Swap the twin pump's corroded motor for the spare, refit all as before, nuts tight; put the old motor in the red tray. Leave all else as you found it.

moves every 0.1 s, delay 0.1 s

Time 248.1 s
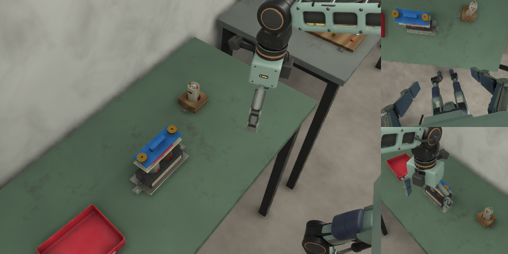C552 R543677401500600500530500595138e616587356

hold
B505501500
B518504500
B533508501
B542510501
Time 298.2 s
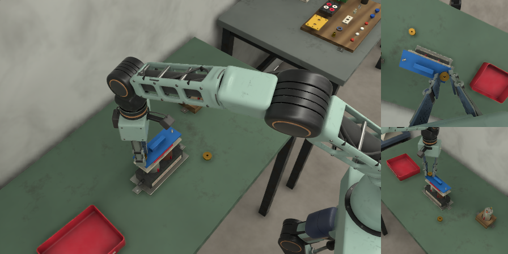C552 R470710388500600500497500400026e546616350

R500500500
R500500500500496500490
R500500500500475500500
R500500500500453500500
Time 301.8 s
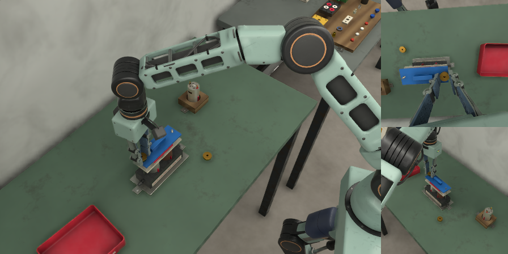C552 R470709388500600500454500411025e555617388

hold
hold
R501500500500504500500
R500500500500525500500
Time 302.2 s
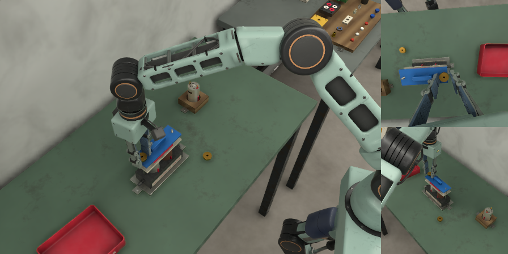C552 R470710388500600500454500411032e555617388

R500500500500547500500
R500500500500558500500
R500500501501560500500
R500499501501559500500
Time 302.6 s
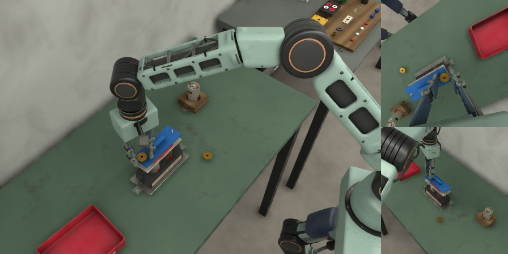C552 R470710388500600500412500452032e554616384

R500500500500558500500
R500500500500559500500
R500500500501559500500
R500499500501559500500
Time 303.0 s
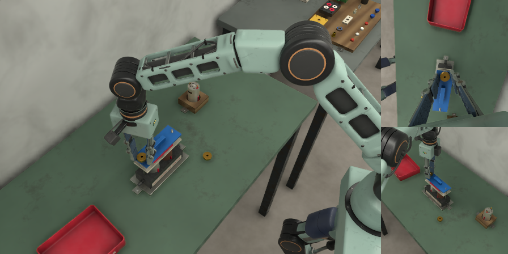C552 R470710388500600500408500538032e553614378

R500500500500559500500
R500500500500559500500
R500500500500560500500
R500500500501558500500
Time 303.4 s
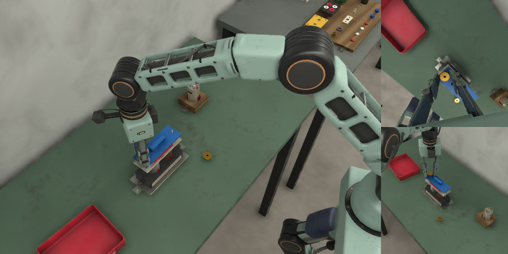C552 R470710388500600500473500596032e552613372

R500500500501558500500
R500500500500559500500
R500500500500559500500
R500500500500559500500
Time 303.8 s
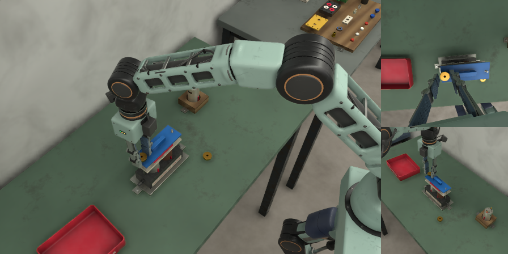C552 R470710388500600500558500582032e551613366

R500500500500559500500
R500500500500559500500
R500500500501559500500
R500500500501559500500
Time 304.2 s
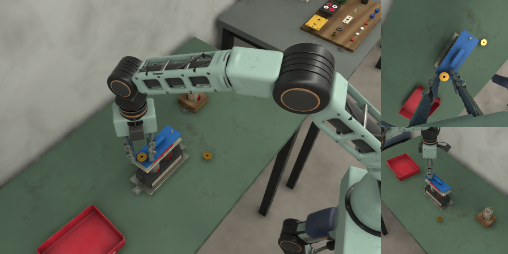C552 R470710388500600499600500506032e549613361

R500500500500559500500
R500500501500560500500
R500500500501559500500
R500500499501559500500
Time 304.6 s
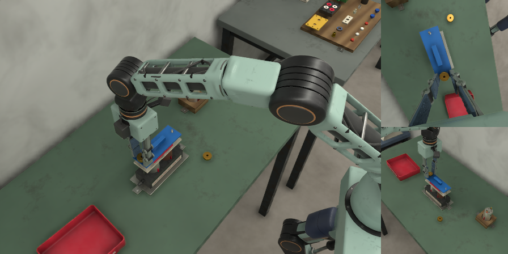C552 R470710388500600500567500425032e547615355

R500500500500555500485
R500500501500534500500
hold
hold
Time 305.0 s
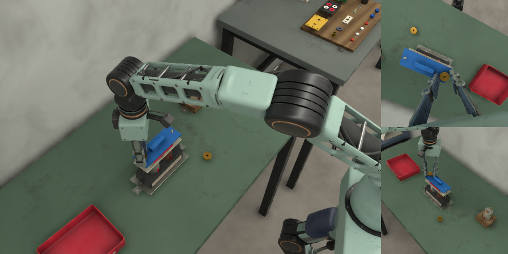C552 R470710388500600500499500400027e546617350

R500500500500500500500
hold
R500500500500496500500
R500500500500475500500
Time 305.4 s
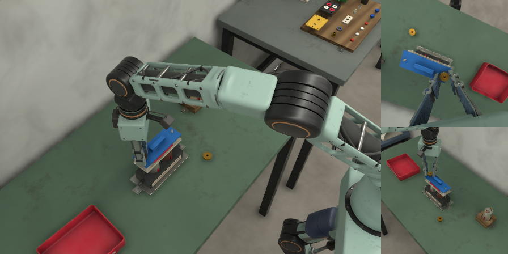C552 R470710388500600500497500400025e546617350

R500500500500452500500
R500500500500443500500
R500500500500441500500
R500500500500442500500
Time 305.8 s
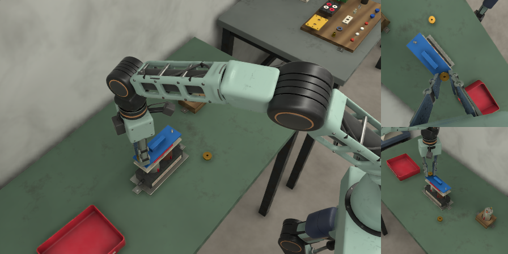C552 R470710388500600500554500416025e547615354

R500500499500442500500
R500500499499441500500
R500500499499440500500
R500500499499440499500
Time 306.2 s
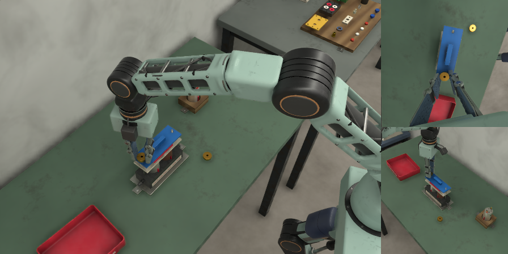C552 R470710388500600500599500488025e549613360

R500500499499441499500
R501500499499441499500
R501501499500441499500
R501501499500441499500
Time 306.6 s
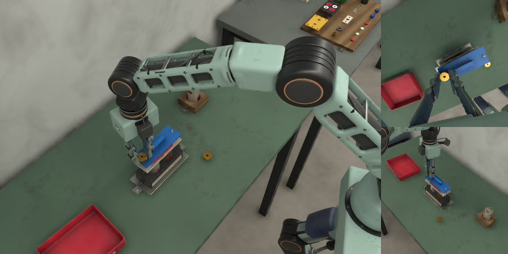C552 R470709388500600500571500571025e551612365

R501501499500441499500
R501501499500441499500
R501501499500441499500
R501501499500441499500
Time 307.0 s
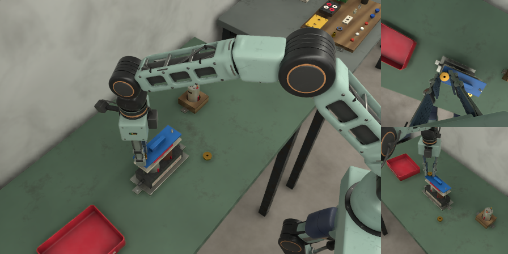C552 R470709388499600500488500599025e552612371

R501501499500441499500
R501501499500441499500
R501501499500441500500
R501501499499441500500
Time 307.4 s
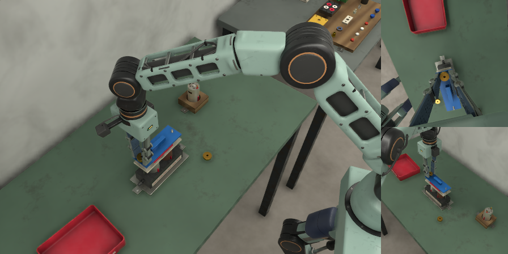C552 R470709388500600500415500553025e553613377

R501501499499440499500
R500501499499441499500
R500501499499442499500
R500501499499441499500
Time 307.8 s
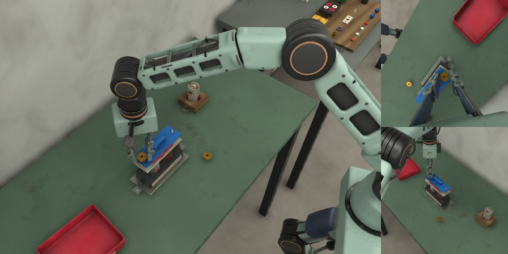C552 R470709388500600500406500467025e554615383

R500501499500445500500
R500501499500466500500
R500501499500488499500
hold
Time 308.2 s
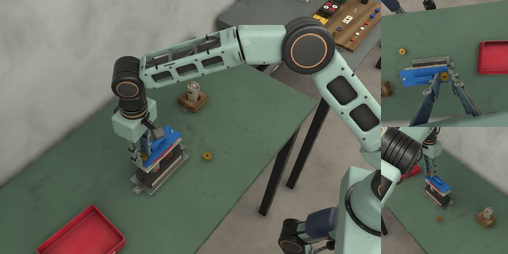C552 R470709388499600500452500412025e555617388

hold
R500501499500501500510
R500501499500501500507
hold
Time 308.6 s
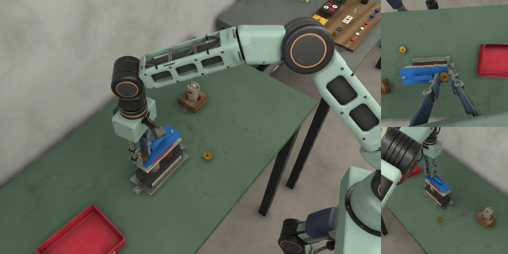C552 R470709388499600500454500411027e555617388

hold
R500500500500505500500
R500500500500525500500
R500500500500547500500
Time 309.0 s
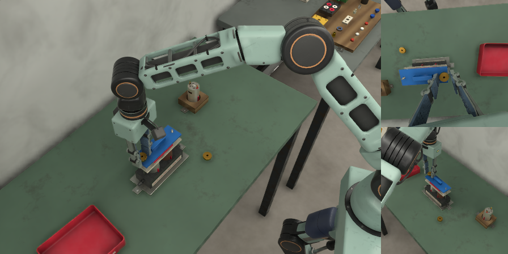C552 R470709388500600500452500412033e555617387

R500500500500557500500
R500499501500559500500
R500500501500559500500
R500500500500559500500
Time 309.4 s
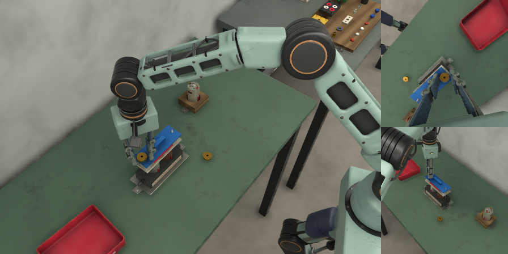C552 R470709388500600500404500473033e554615382

R500500500500559500500
R500499500500559500500
R500500500500559499500
R500500500500559499500
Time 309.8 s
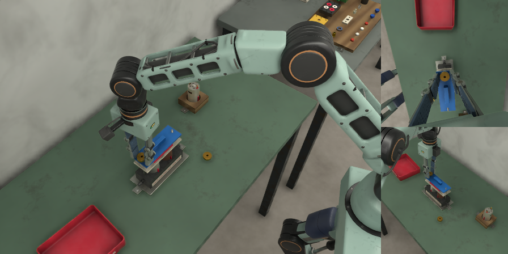C552 R470709388499600500418500558033e553613376

R500500500501558500500
R500500500501559500500
R500500500500560500500
R500500501500560500500
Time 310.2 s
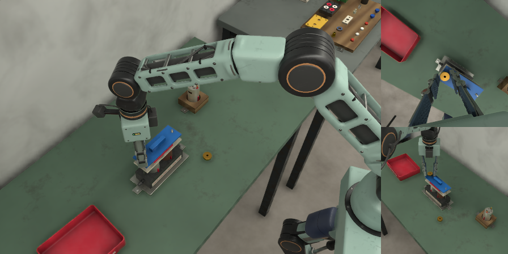C552 R470709388500600500494500600033e552613370

R500500500500560500500
R500500499500558500500
R500500500500558500500
R500500501501559500500
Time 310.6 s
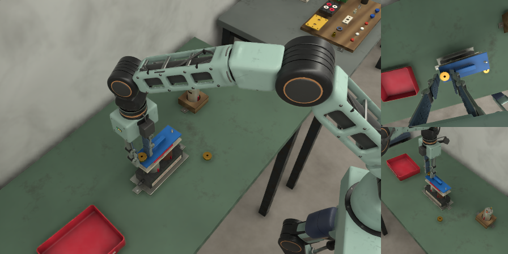C552 R470709388500600500575500566033e550613365

R500500500501559500500
R500500500500560500500
R501500500500559500500
R500500500500559500500
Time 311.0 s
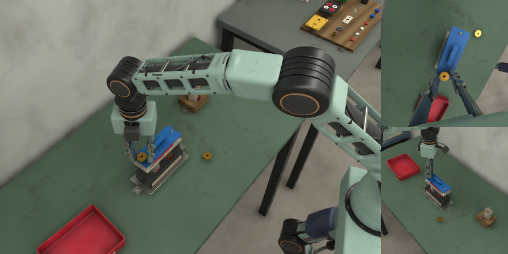C552 R470709388500600500599500483033e549614359

R500500500500559500500
R500500500501559500500
R500500500501558500500
R500500500500556500485
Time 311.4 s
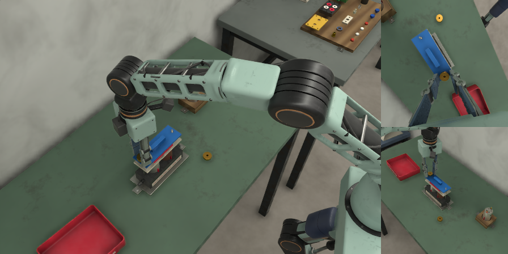C552 R470709388500600500549500413033e547615353

R500500500500534500500
R500500500500512500500
hold
R500500500
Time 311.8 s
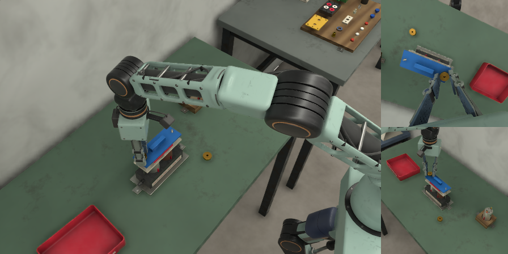C552 R470709388500600500497500400026e546616350

hold
R500500500500496500500
R500500500500475500500
R500500500500452500490
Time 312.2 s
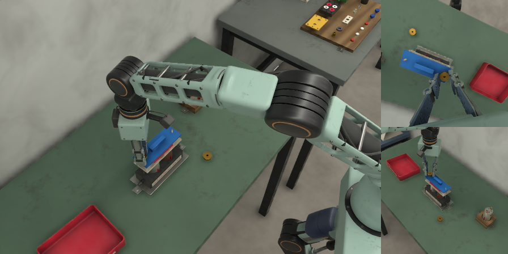C552 R470709388500600500499500400025e546616350

R500500500500442500500
R500500500500442500500
R500500499500441500500
R500500499500441500500
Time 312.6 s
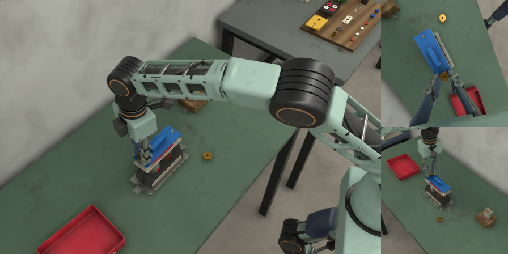C552 R470709388500600500571500430025e548614355

R500500499499441500500
R500500499499441500500
R500500499500442500500
R500500499500441499500
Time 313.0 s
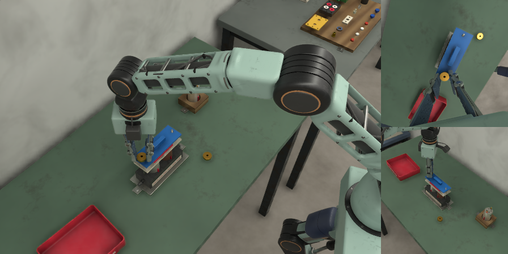C552 R470709388500600500599500512025e549613361

R501500499499441499500
R501501499499441499500
R501501499500441499500
R501501499500441499500
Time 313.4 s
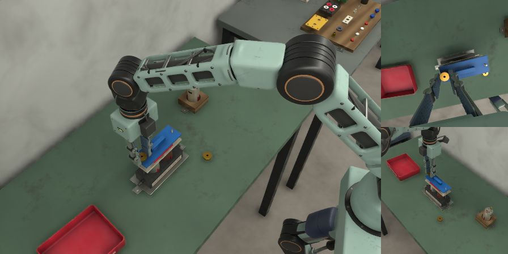C552 R470709388499600500553500585025e551612367

R501501499500442499500
R501501499500441499500
R501501499500440499500
R501501499500441499500
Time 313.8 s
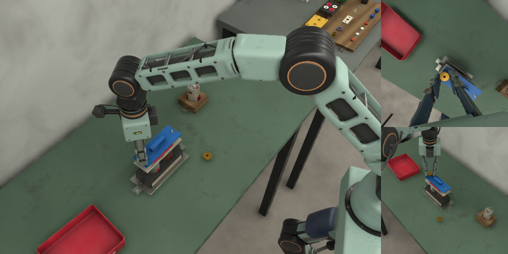C552 R470709388500600500467500594025e552613372

R501501499500441500500
R501501499500440500500
R501501499500440499500
R501501499500440500500
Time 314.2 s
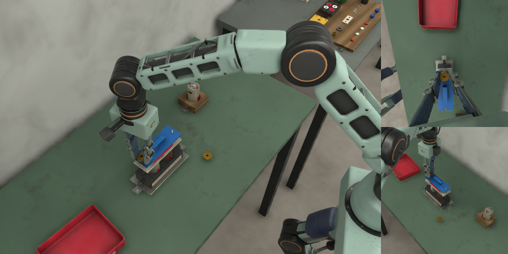C552 R470709388500600500406500533025e554613378

R501501499499442500500
R500501499499441499500
R500501499499441499500
R500501499499445499500
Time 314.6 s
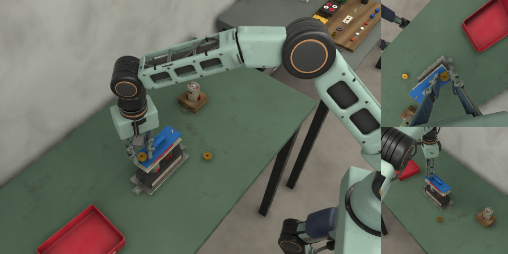C552 R470709388500600500416500447025e555615384

R500501499500465499500
R500501499500488500500
hold
hold
